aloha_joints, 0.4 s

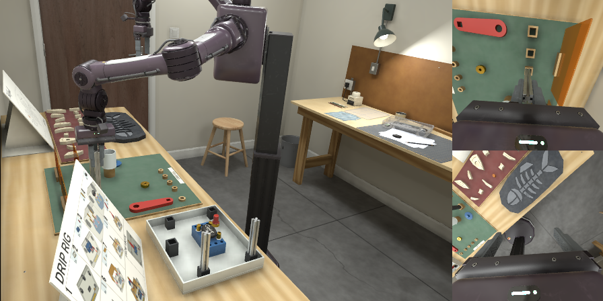R joints 135 31 -128 98 -73 35 150, 505 -183 393, 0 0 -100, 0 -100 0, 110. L joints 56 75 -70 86 -76 -8 44, 437 471 140, 1 0 -100, 82 58 1, 16. Torso joints 893. Base. Camera -58 1468 655, 8 -92 -39, -99 -12 8
[0.979, 1.301, -1.222, 1.493, -1.324, -0.139, 0.766, 0.14, 2.350, 0.537, -2.236, 1.708, -1.275, 0.613, 2.611, 1.00, 0.893, 0.000, 0.000, 0.000]

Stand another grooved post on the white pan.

[0.882, 1.582, -1.230, 1.725, -1.218, -0.051, 0.754, 0.00, 2.350, 0.537, -2.236, 1.708, -1.274, 0.613, 2.610, 1.00, 0.893, 0.000, 0.000, 0.000]
